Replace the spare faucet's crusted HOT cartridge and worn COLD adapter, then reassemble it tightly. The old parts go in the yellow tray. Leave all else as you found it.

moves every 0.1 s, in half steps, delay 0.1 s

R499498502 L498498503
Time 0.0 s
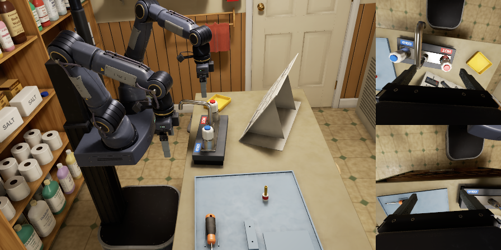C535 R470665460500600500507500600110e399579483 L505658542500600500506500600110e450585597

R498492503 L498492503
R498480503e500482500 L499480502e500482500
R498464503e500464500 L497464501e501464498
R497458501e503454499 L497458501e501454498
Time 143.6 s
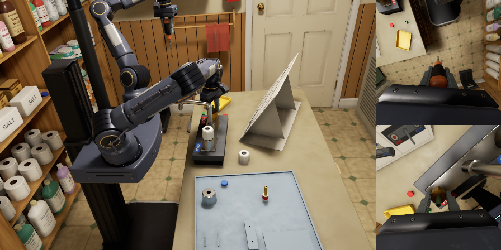C535 R513694550500600500443500418038e492615478 L466625643500600499410501543029e394586618

R494498499499380502500
R494498499499380502500
R494498499499382502500e511528493
R495498497500382500500
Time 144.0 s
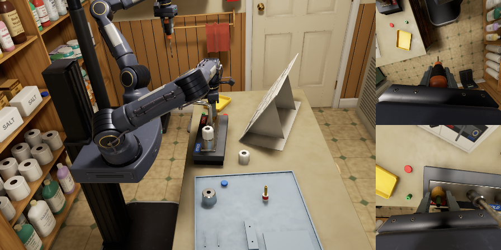C535 R513694551500600500523500403038e494620476 L466625643500600499410501543029e394586618

R495498497500390500500
R495498497499428502500
R495500497499470502500
hold
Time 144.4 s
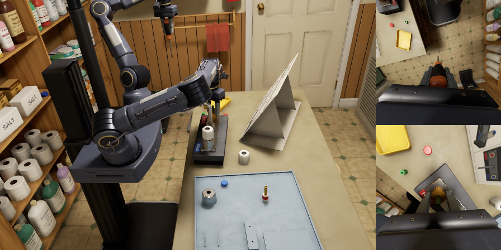C535 R513694551500600500576500435038e495622475 L466625643500600499410501543029e394586618

hold
R498498499500500500500
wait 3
R497498498500500500510
R497498498500500500508
hold
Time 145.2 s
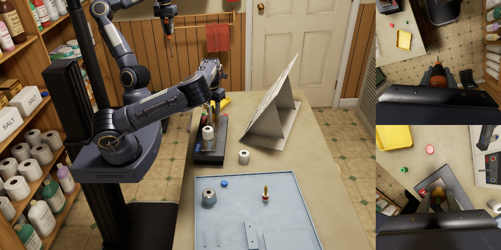C535 R513694551500600500577500436038e495622476 L466625643500600499410501543029e394586618

hold
hold
hold
R499500497500504500500
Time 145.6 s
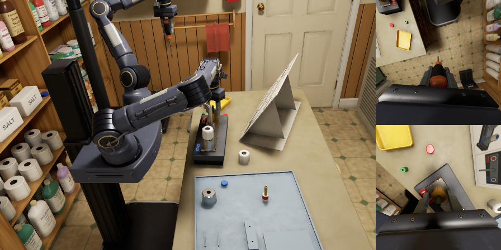C535 R513694551500600500577500436046e495622476 L466625643500600499410501543029e394586618

R498500496500540500500
R498498496500586500500
R497498498500614500500e491478506
R497498498500620500500
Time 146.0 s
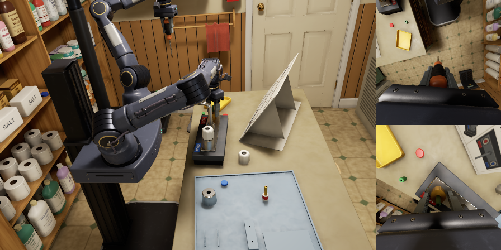C535 R513694550500600500538500407046e494619476 L466625643500600499410501543029e394586618

R497498498500624500500e490478508
R498498499500622500500
R498500499500622500500
R498498499500622500500e488476512
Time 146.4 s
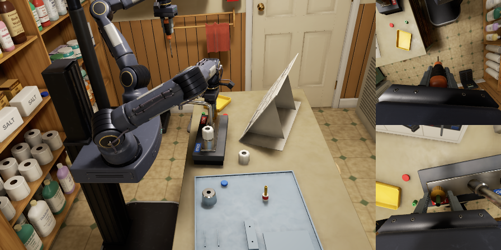C535 R513694550499600500453500412046e492614478 L466625643500600499410501543029e394586618

R497498498500620500500
R497498498500622500500
R498498499500620500500e486476515
R498498499500622500500
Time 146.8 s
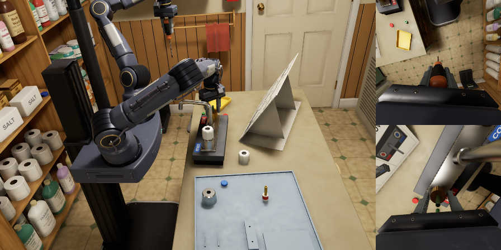C535 R513694551499600500403500477046e489609481 L466625643500600499410501543029e394586618

R499498497500622500500
R497498498500622500500e481476519
R497498498500620500500
R497500498500622500500
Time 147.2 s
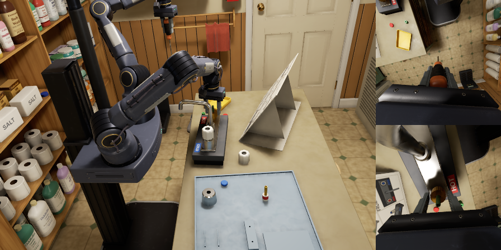C535 R513694550500600500420500559046e485604484 L466625643500600499410501543029e394586618

R498498499500620500500
R498498499500622500500e481480524
R498498499500622500500
R498498496500620500500
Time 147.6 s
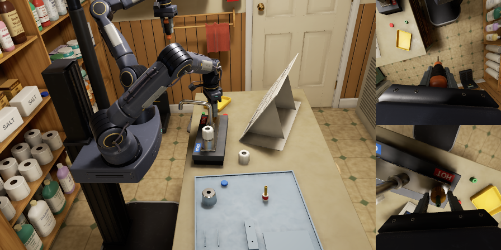C535 R513694550500600500492500600046e480599489 L466625643500600499410501543029e394586618

R498498499500622500500
R498498499500620500500
R498498499500620500500e479484527
R497498498500622500500
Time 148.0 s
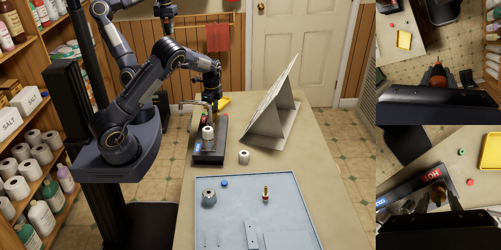C535 R513694551500600500570500572046e475595495 L466625643500600499410501543029e394586618

R497498498500624500500
R498498499500618500500
R499498497500580500500
R499498497501538498500
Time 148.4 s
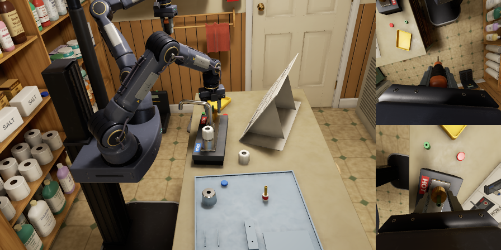C535 R513694551500600500600500503046e471592500 L466625643500600499410501543029e394586618

hold
hold
R497500498498498499460
R497500498500500500460
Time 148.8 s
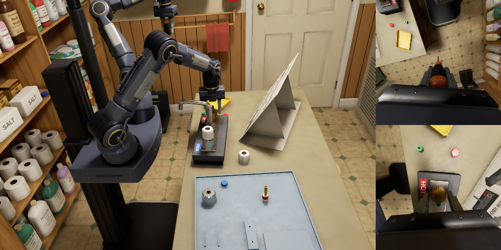C535 R513694550501600500600499499046e470592501 L466625642500600499410501543029e394586618

R497500498500500500460
hold
R496498500499500502490
R496498500500500500490
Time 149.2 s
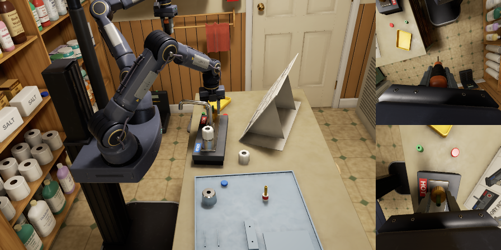C535 R513694550500600500600500499037e470592501 L466625643500600499410501543029e394586618

R496498500500496500490
R496498500500460500500e514508485
R496498500500416500500
R496498500500386500500
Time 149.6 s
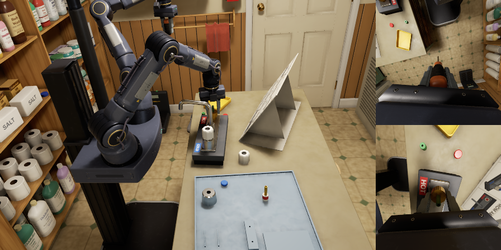C535 R513694550501600500597499526037e472593498 L466625643500600499410501543029e394586618

R496498500502378501500
R496498500502378501500
R496498500500376500500
R496498500500378500500e529524468
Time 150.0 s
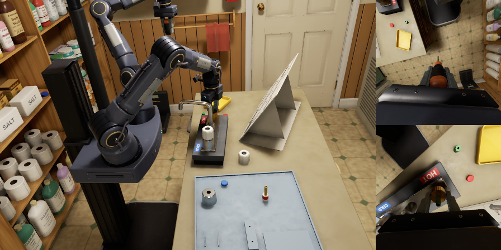C535 R513694550501600500544499590037e477596493 L466625642500600499410501543029e394586618

R494498499499376502500
R497498498501378503500
R497498498500376500500
R497498498500378500500
